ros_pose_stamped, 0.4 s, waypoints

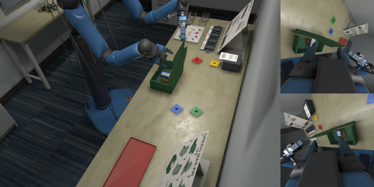R 595 -122 1106, 28 63 -73, -17 -71 -68, 70. L 610 98 1108, 27 -64 -72, 17 -70 69, 70. Base. Camera 968 -1069 1923, -36 58 -73, 89 44 -8
right_pose: {position: {x: 0.5946, y: -0.1221, z: 1.1060}, orientation: {x: -0.920, y: 0.132, z: -0.099, w: 0.356}}
right_gripper: {position: 0.0698}
left_pose: {position: {x: 0.6098, y: 0.0979, z: 1.1083}, orientation: {x: 0.918, y: 0.131, z: 0.096, w: 0.363}}
left_gripper: {position: 0.0703}
base: {forward: 0.0000, left: 0.0000, turn_left: 0.000}

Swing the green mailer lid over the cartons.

right_pose: {position: {x: 0.6084, y: -0.1083, z: 1.1074}, orientation: {x: -0.917, y: 0.135, z: -0.100, w: 0.363}}
left_pose: {position: {x: 0.6098, y: 0.0996, z: 1.1074}, orientation: {x: 0.917, y: 0.131, z: 0.097, w: 0.363}}
base: {forward: 0.0000, left: 0.0002, turn_left: 0.000}
